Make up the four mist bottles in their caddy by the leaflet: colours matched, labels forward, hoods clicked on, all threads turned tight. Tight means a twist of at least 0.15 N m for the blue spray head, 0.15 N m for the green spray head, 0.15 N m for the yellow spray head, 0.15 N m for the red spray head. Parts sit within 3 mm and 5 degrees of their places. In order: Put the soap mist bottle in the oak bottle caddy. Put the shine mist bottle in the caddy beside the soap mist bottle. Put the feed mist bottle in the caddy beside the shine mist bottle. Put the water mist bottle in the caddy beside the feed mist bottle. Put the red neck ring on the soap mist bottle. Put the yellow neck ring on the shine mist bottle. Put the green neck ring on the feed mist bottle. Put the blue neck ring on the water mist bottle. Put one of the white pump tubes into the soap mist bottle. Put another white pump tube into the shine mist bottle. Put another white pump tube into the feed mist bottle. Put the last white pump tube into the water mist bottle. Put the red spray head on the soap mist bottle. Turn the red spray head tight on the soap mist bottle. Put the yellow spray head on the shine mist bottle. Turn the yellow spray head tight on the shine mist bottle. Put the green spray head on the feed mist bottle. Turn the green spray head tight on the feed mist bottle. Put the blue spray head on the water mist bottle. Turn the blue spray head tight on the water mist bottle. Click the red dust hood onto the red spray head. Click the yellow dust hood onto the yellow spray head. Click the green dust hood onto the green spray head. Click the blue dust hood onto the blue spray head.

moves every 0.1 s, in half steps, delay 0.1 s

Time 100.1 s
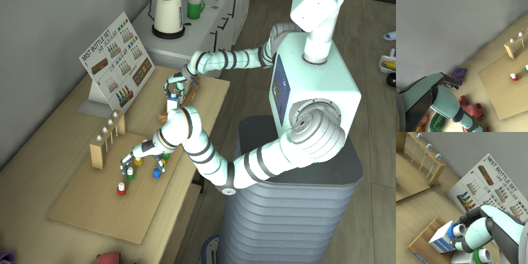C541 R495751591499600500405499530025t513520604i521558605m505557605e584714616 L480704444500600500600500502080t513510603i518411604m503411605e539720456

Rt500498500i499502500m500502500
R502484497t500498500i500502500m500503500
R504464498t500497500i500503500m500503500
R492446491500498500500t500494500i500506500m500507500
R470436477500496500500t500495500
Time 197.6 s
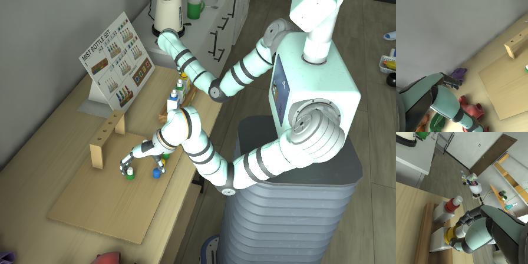C541 R504745628499600499587501550023t513520604i520556605m505555605e536722566 L480704444500600500600500502080t513510603i518411604m503411605e539720456

hold
hold
R500500497500496500500t501512497i499493498m500495498
R500500497500490500500t500504499i500498499m500498499
R500500497500486500500t500499500i500501500m500501500
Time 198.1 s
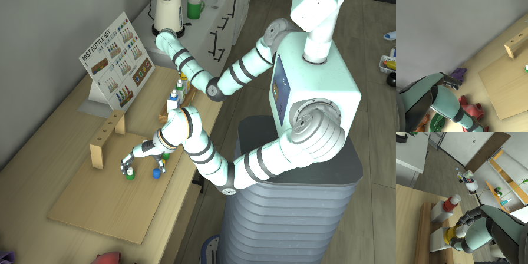C541 R504746627500600500586500552024t513520604i520556605m505556605e536722566 L480704444500600500600500502080t513510603i518411604m503411605e539720456

R500500500500480500500t500499500i500501500m500501500e515512497
R500500500500448500500t500498500i500502500m500502500
R500498500500414500500t500498500i500502500m500502500
R501496498500400500500t500494500i500507500m500508500
R501496496499396502500m500507500
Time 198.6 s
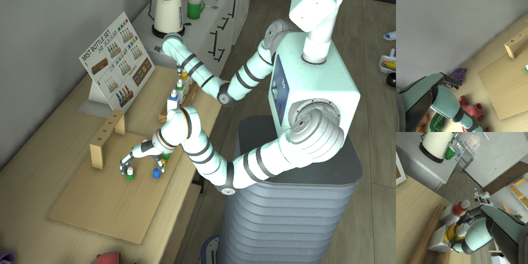C541 R503746627501600500543499590031t513516604i520560605m505560605e553731571 L480704444500600500600500502080t513510603i518411604m503411605e539720456

R501498496499396502500t499497500
R501498496499396502500t499500500e618502592
R501496496499396502500
R501496496499396502500
R501496496497396500500
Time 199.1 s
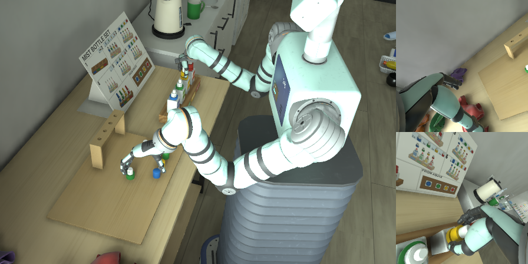C541 R503746627501600501449499586039t513514604i520565605m505565605e583730596 L480704444500600500600500502080t513510603i518411604m503411605e539720456

R502496497497396500500e587426603
R504496498496396502500
R504496498496396502500
R504494498498396503500e519438553
R503494500498396503500e495452542
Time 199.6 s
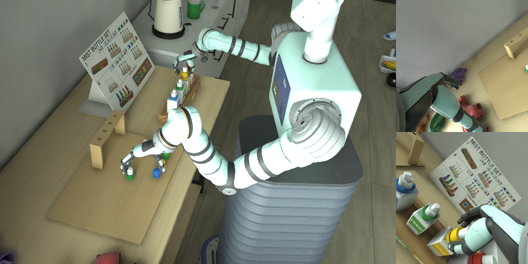C541 R504746626501600501400501504038t513514604i520565605m505565605e598711617 L480704444500600500600500502080t513510603i518411604m503411605e539720455

R502494501497398500500e470462535
R502494501497396500500
R503492500499396502500e434474522
R503492500499398502500e421478517
R501494498498396499500e411474514
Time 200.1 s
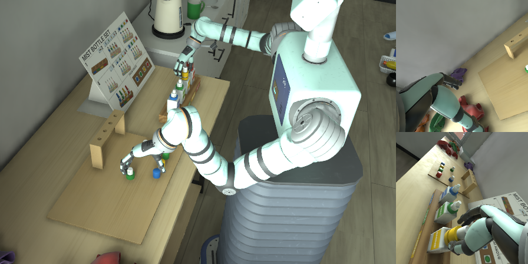C541 R504746626500600500441500419038t513514604i520565605m505565605e584703624 L480704444500600500600500502080t513510603i518411604m503411605e539720455

R500494500498396499500
R502492501500396500500
R502492501500404500500
R502492501500440500500
hold
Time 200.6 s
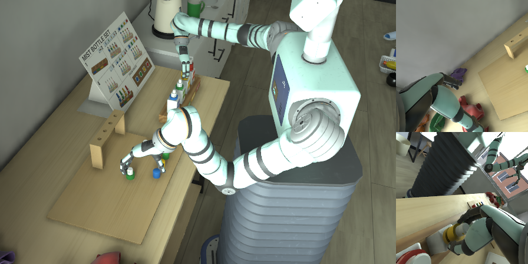C541 R504746627500600499521499402038t513514604i520565605m505565605e564696625 L479704444500600500600500502080t513510603i518411604m503411605e539720456

hold
hold
Rt500503500i500497500m500497500
Rt500505500i500495500m500495500
Ri500495500
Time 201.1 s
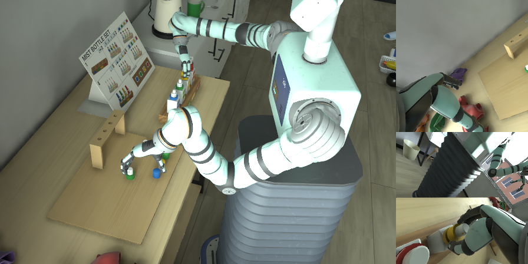C541 R504746627500600499522500402034t513516604i520563605m505563605e563696625 L480704444500600500600500502080t513510603i518411604m503411605e539720456

Rt500504500i500495500m500495500
Rt500504500i500494500m500495500
Ri500494500m500495500
Rt500499500i500499500m500495500
Rm500495500
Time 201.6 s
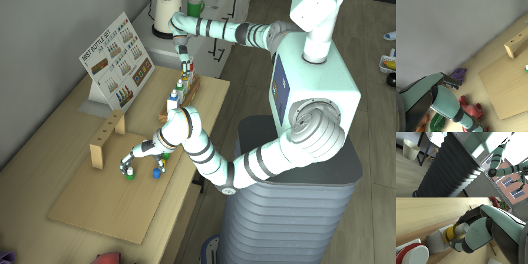C541 R504746627500600499522500402025t512518605i521557606m505556605e563696625 L480704444500600500600500502080t513510603i518411604m503411605e539720456

Rm500495500
Rt501506499i499495499m500499499
Rt501514497i499492498m500497498
Rt501515497i499492498m500497498
R501496498500506500500t501516497i499492498m500495498
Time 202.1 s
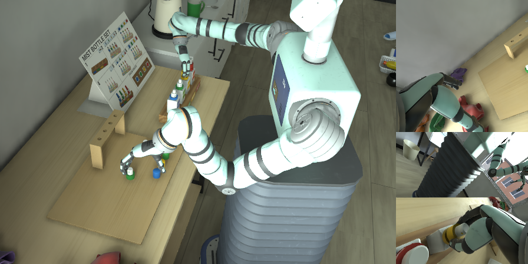C541 R504746627500600499522500402023t513519604i520556605m505554605e563696625 L480704444500600500600500502080t513510603i518411604m503411605e539720456

R501498498500544500500t502518495i498490497m500493497
R502498497500584500500t502518495i498489497
R504496498502602501500t503521493i498488496m499491496e584532500
R503498500502606501500t503523493i498487496m499490496
R503498500499606502500t503525491i498485495m499489495
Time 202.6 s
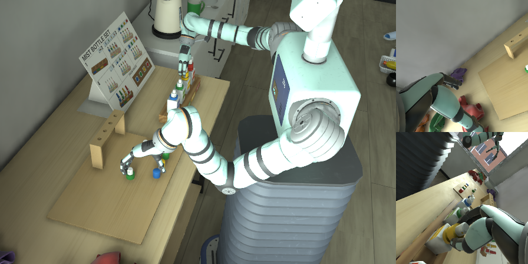C541 R504746627501600501451501413021t512521604i520556605m505553605e581701625 L480704444500600500600500502080t513510603i518411604m503411605e539720456

R503498500499606502500e584524484
R503498500499606502500t504525491
R503498500500606503500e561522477
R504498498502606501500e543530470
R502498497502606501500
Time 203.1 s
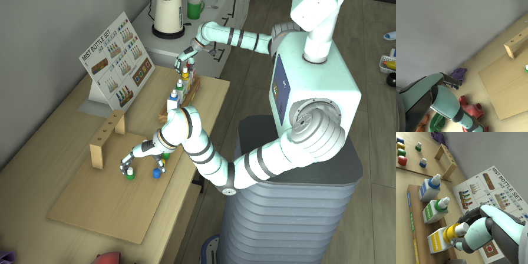C541 R504746628501600500400501494021t512521604i520556605m505553604e599707620 L480704444500600500600500502080t513510603i518411604m503411605e539720455

R502498497500606503500e499552459
R502498497500606503500
R502498497502606501500e450572438
R501498496503606500500
R501498496501608498500
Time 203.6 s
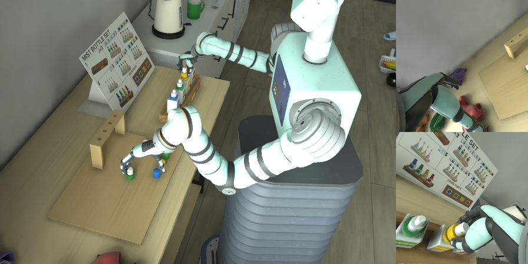C541 R505746628499600499441500581021t512521604i520555605m505553604e590724605 L480704444500600500600500502080t513510603i518411604m503411605e539720456

R501496496501608498500
R501496496501606498500
R502496494501606498500
R502496491502606497500
R501496493502606497500
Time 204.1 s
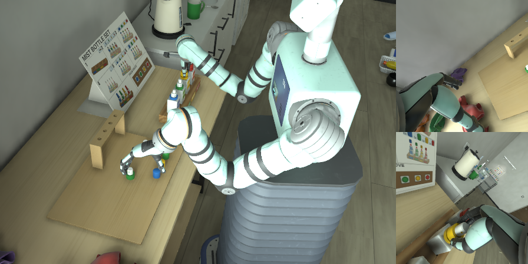C541 R505746628498600499538502593021t512521604i520556605m505553604e557733575 L480704444500600500600500502080t513510603i518411604m503411605e539720456

R499496494502606497500
R501498493501598496500e377428440
R499498492500560497500
R499496492501520498500
Rt504522493i498486496m500492497
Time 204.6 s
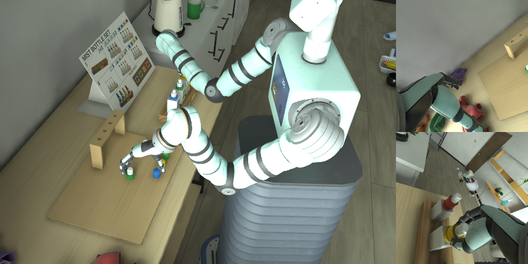C541 R504746627500600500587500549021t512521604i520556605m505553604e534721563 L480704444500600500600500502080t513510603i518411604m503411605e539720456

Rt503519494i498488496m500493497
Rt502513497i498491498m500495499
R501498498500496500500t500505499i499497499m500498499
R501498498500490500500t499500500i500501500m500501500e504504495
R501496498500486500500t500499500e506506492
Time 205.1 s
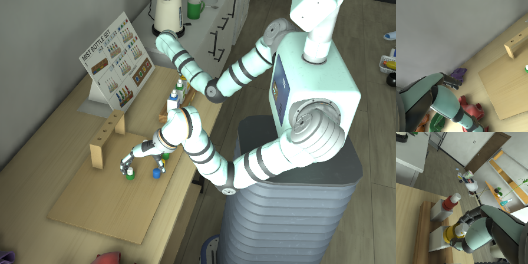C541 R505746627500600500585500552023t512519604i520557606m505554605e535721562 L480704444500600500600500502080t513510603i518411604m503411605e539720456

R502496497500478500500t500499500i500502500m500502500
R503498500500448500500t500498500i500502500m500502500
R503498502500416500500t500495500i500505500m500507500
R504496501499400502500t500491500i500510500m500512500e613556550
R503496500499396502500t500493500
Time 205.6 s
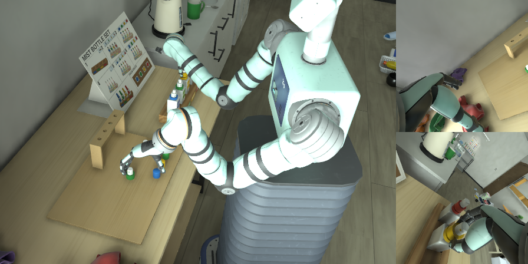C541 R505746627500600500542500591034t512515604i521562606m505561605e552732568 L480704444500600500600500502080t513510603i518411604m503411605e539720456

R503498500499396502500m500507500e619526578
R502498501499396502500
R500498500499396502500t501500500
R500498500499396502500m501501500e610470603
R502496501497396500500
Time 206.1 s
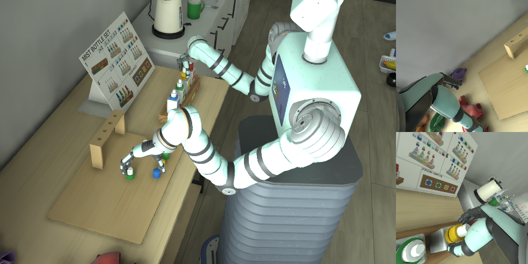C541 R504747627501600501448500585045t513511604i520568606m505567605e583732592 L480704444500600500600500502080t513510603i518411604m503411605e539720456

R503496500497396500500
R501496498498396503500
R500494500498396503500e540440569
R502494501497398500500
R500494500497398500500e489454550
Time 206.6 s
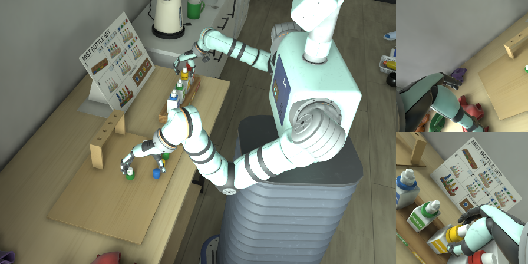C541 R504747627501600501400501503045t513511604i520568606m506568605e597716613 L480704444500600500600500502080t513510603i518411604m503411605e539720456

R500494500498396503500
R499492502498396503500e449466536
R500492500499398502500e431468530
R500494497498398499500e421464527
R500492497498396499500
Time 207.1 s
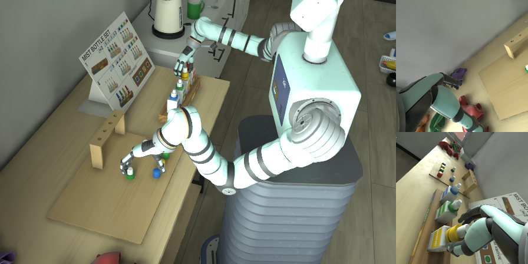C541 R504747627500600500442500419045t513511604i520568606m506568605e582707622 L480704444500600500600500502080t513510603i518411604m503411605e539720456

R501492498500396500500
R501492498500396500500
R501492498500404500500
R502492501500440500500
R502494501
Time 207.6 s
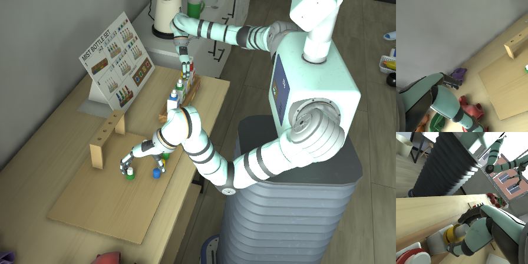C541 R504747627500600499523499403045t513511604i520568606m506568605e563698624 L479704444500600500600500502080t513510603i518411604m503411605e539720456

hold
hold
R501494498t500503500i500497500m500498500
Rt500505500i500495500m500495500
hold
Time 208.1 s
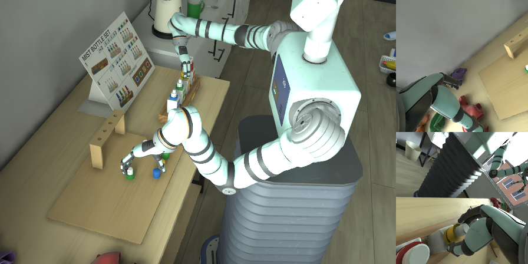C541 R504746627500600499524499403041t513513604i520566606m506566605e562697624 L480704444500600500600500502080t513510603i518411604m503411605e539720456

Rt500505500i500494500m500496500
Rt500504500i500494500m500496501
Rt500504500i500494500m500496501
Rt500504500i500494500m500495500
Rt500504500i500494500m500494500
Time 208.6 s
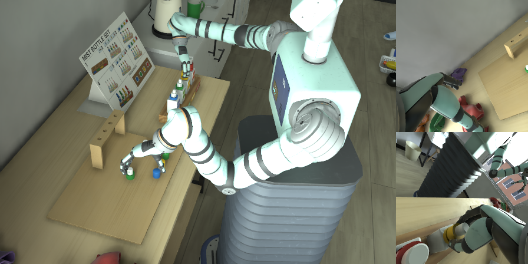C541 R504746627500600499524500403028t513518605i520558606m506560606e562697624 L480704444500600500600500502080t513510603i518411604m503411605e539720456

R501496498t500499500i500499500m500494500
Rm500495500
Rm500494499
R503496500502506501500t500507499i499494499m500498499
R503496500500544500500t501517497i499491498m499495498e530520498
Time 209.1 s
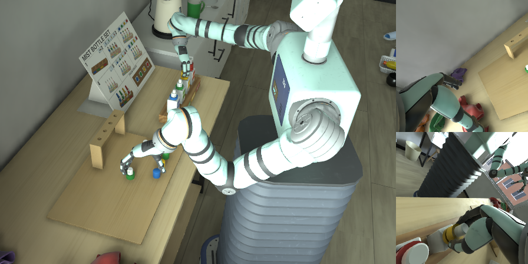C541 R504746627500600500522500402026t513517605i520557606m506553605e563698624 L480704444500600500600500502080t513510603i518411604m503411605e539720456

R502496497500586500500t501516497m499497498
R504498498500604500500t501516496i499491498m499495498
R504496501500608500500t503517495i498489497m500494497
R503496500499608502500t504520494i497488496m500492497e586538481
R501498498500608503500t505521493i497486495m500491496
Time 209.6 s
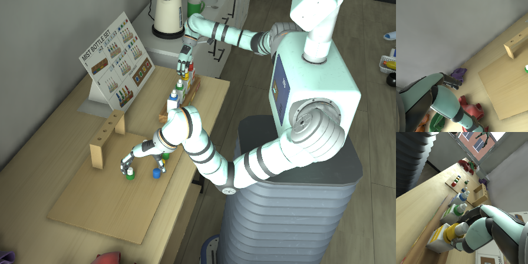C541 R504746627501600500435501424021t511521604i521556606m505553605e584706622 L480704444500600500600500502080t513510603i518411604m503411605e539720456

R501498498502608501500t505524492i497485495m500490496e572536470
R503498500502608501500t505525491i497484494m500490495
R504498498500608503500e541536461
R502498497500606503500e518546451
R502498497502606501500
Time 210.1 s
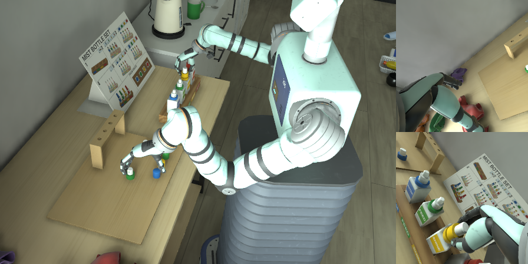C541 R504747628500600500401501516020t511521604i520555606m506552604e598716613 L480704444500600500600500502080t513510603i518411604m503411605e539720456

R504496495502608501500e467560439
R501496496502610501500
R501498496500610500500
R501496496501608498500
R502496494501608498500t506525491m499490496
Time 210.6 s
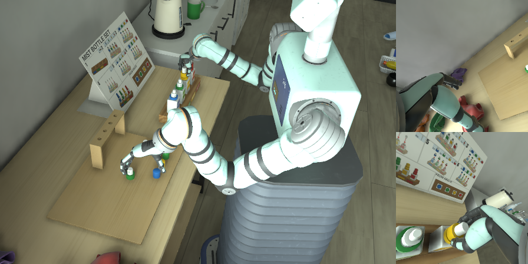C541 R505747628499600499463501593020t511521604i520555605m506552604e581732592 L480704444500600500600500502080t513510603i518411604m503411605e539720456

R501496493501608498500
R501496493502604497500
R499496492501592496500e391478428
R499496492501576496500
R499496494502562497500
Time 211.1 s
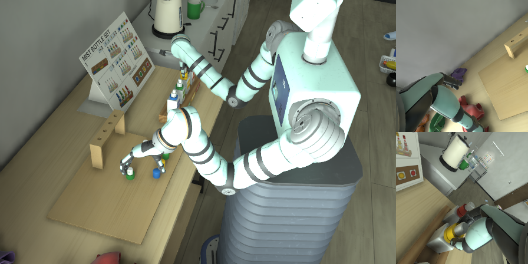C541 R505747627499600499550501586020t511521604i520556605m505552604e551731569 L480704444500600500600500502080t513510603i518411604m503411605e539720456

R501496496501550498500
R501496496501528498500
R499496494501510498500t510525491
hold
R500496497
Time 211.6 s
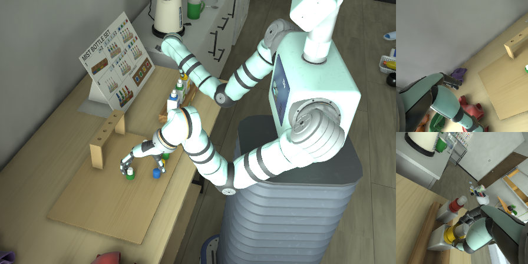C541 R505747627500600500569500572019t508522604i520555605m505553605e543727565 L480704444500600500600500502080t513510603i518411604m503411605e539720456

Rt509519494i498488496m500492497
R500494497t503507499i499496499m500497499
R501492498t500499500i500501500m500501500
Rt500499500m500501500
R501488498500494500500t500499500i500502500m500502500
R501470498500458500500t501498500i500502500m500502500
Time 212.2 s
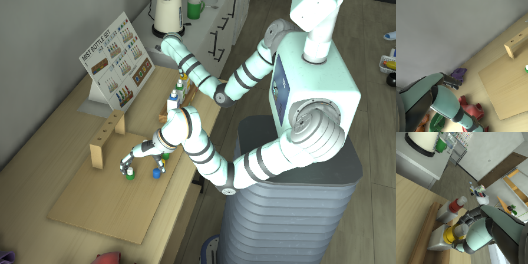C541 R504746627500600500569500573023t507519604i520557605m505554605e543727565 L480704444500600500600500502080t513510603i518411604m503411605e539720456

R502452497500420500500t501495500i500506500m500507500e565530540
R498442480500402500500t503493500i500508500m500510500e573530547
R491444460500400500500t504495500e562520538
R475460428500400500500e553516523
R463476395498398499500i500501500e547512514
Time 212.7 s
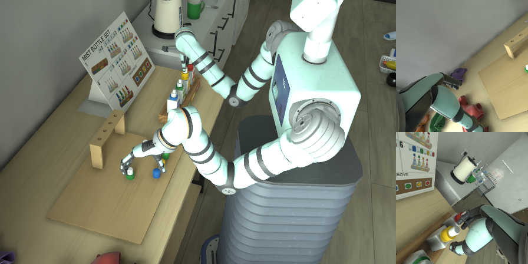C541 R503734621500600501498499600039t511513604i520565605m505564605e560734574 L480704444500600500600500502080t513510603i518411604m503411605e539720456

R456488377497398500500t501500500e540508516
R456494374497402500500e530502523
R458500376497420500500e510500513
R458504378497440500500e491498498
R456506377497456500500e478498483
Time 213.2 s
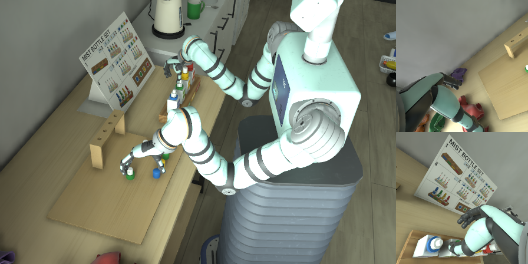C541 R491732588500600502423499564039t512513604i520565605m505565605e566734577 L480704444500600500600500502080t513510603i518411604m503411605e539720456

R456508374497466500500e469496478
R456512374497470500500e462490490
R458516376497472500500e457486494
R458518378497474500500e455486486
R458522378496474502500e454486477
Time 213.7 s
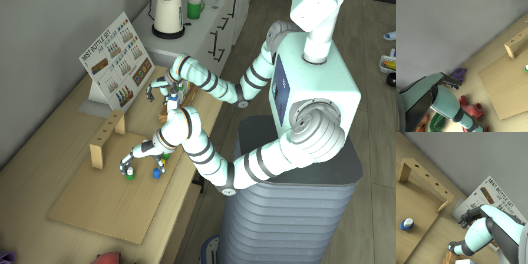C541 R478737554501600502407500538039t512513604i520565605m505565605e555732572 L480704444500600500600500502080t513510603i518411604m503411605e539720456

R458526378496472502500e448480482
R458528378497472500500e438470495
R459534384499474502500e439466488
R461542388499472502500e444466477
R464554396497472500500e444462484
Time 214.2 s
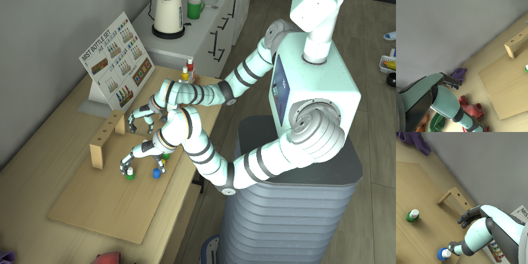C541 R467746522500600502401500513039t512513604i520565605m505565605e539724566 L480704444500600500600500502080t513510603i518411604m503411605e539720456

R471560414496474502500e451464487
R482556448496474502500e474478495
R493542477497474500500e494494501
R498522493497484500500e500502503
R500506500
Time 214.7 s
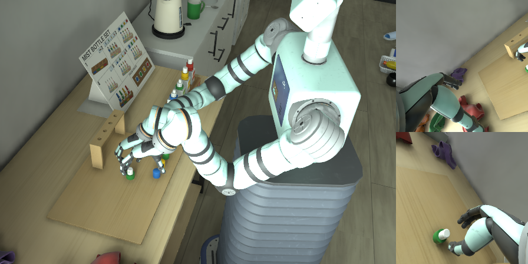C541 R461760506501600501401501489039t512513604i520565605m505565605e533720564 L480704444500600500600500502080t513510603i518411604m503411605e539720456

R502498501499498502500
hold
R501502498
R501522493
R501544488
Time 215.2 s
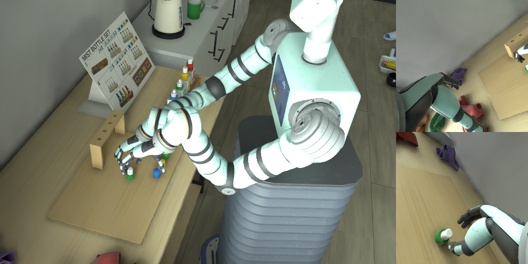C541 R461762505500600500401500488039t512513604i520565605m505565605e533720564 L480704444500600500600500502080t513510603i518411604m503411605e539720456

R502552491
R502548497
R503528500
hold
hold
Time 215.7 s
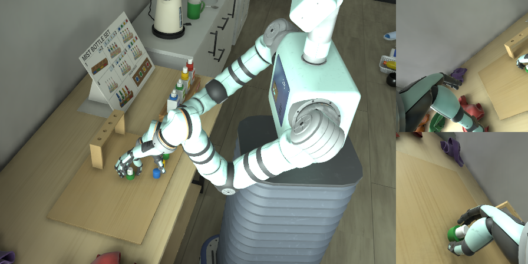C541 R461773504500600500401500488039t512513604i520565605m505565605e534721562 L480704444500600500600500502080t513510603i518411604m503411605e539720456

hold
hold
hold
R502498501
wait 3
Rt501505500i500495500m500495500
hold
Ri500495500
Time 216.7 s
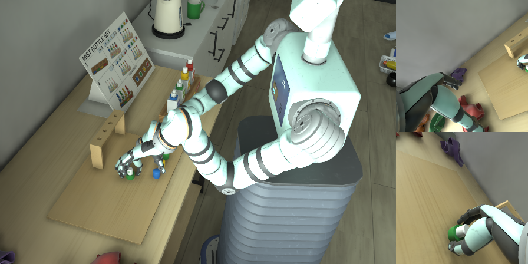C541 R461773504500600500401500488033t512516604i520562605m505562605e534721562 L480704444500600500600500502080t513510603i518411604m503411605e539720456

Rt500504500i500494500m500495500
Ri500495500m500495500
Rt500503500i500494500
Rt500499500i500499500
Rt501505499i499497499
Rt501512497i499495498m500496498
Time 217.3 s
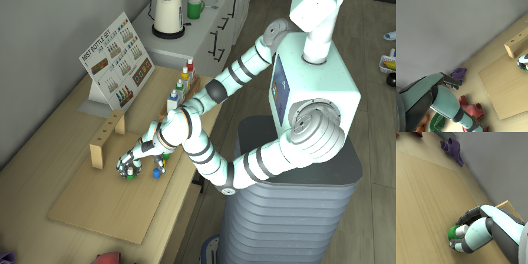C541 R461773504500600500401500488026t513517604i520556606m505557605e534721562 L480704444500600500600500502080t513510603i518411604m503411605e539720456

Rt502517496i499493498m500494498
R503482502500496500500t501513497i499494498m500495498
R504456508500488500500t500510498i499494499
R512434527500474500500e493486561
R524418560500456500500t500511498
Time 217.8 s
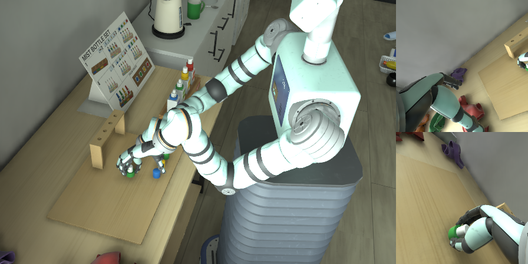C541 R461767505500600500402500481023t513520604i520556605m505556605e533720568 L480704444500600500600500502080t513510603i518411604m503411605e539720456

R534416587500446500500t501513497i499493498m500494498
R541426603500442497500t501515497m500493498
R543436610500442497500t501515496i499492497
R544446616500442497500i499492498
R545452618500440497500
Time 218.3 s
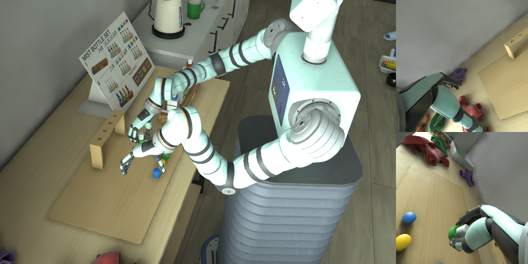C541 R471748531499600500424499435023t513520604i520555605m506556605e539706604 L480704444500600500600500502080t513510603i518411604m503411605e539720456

R545456618500440497500
R546462620500442497500e549440571
R546464620500442497500e548450555
R548468621500442497500e541454545
R546474623500442497500
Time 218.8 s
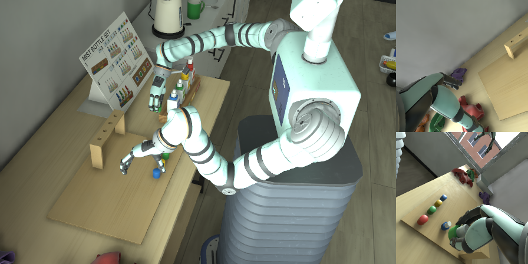C541 R483738564499600500470500405023t513520604i520555605m506556605e552690624 L480704444500600500600500502080t513510603i518411604m503411605e539720456

R546478623501442498500
R546480623501442498500
R546488620502442497500
R544496616502444497500
R537508592501456498500
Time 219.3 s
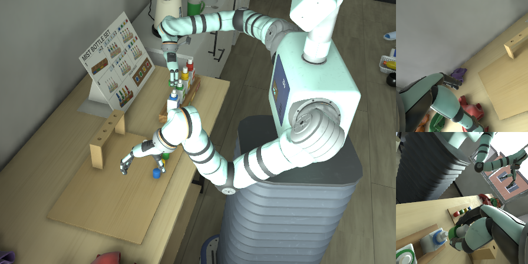C541 R495734598499600500524500403023t513520604i520555605m506556605e558680629 L480704444500600500600500502080t513510603i518411604m503411605e539720456

R524520557501470498500
R513522528502482497500
hold
Rt501512497i499494498
Rt500510498i499495499m499494498
